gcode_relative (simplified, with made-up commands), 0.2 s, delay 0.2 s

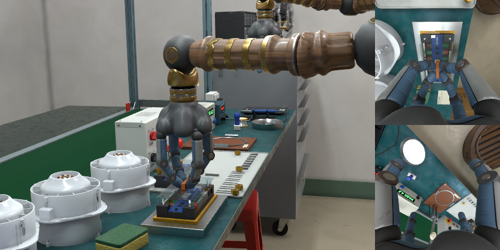R 621 -348 275, 0 0 -100, 0 100 0, 195, tips 0 -110 179, 109 0 179, 0 109 179, -109 0 179. L 639 568 90, -1 0 -100, -69 -72 0, 17, tips 0 18 178, 18 0 178, 0 -18 178, -17 1 178. Base. Camera 272 1627 426, 32 -93 -18, -95 -32 -3

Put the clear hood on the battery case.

T2 G91 G1 X0.5 Y1.0 Z-1.3 A0.0 B0.0 C0.0 S1.6
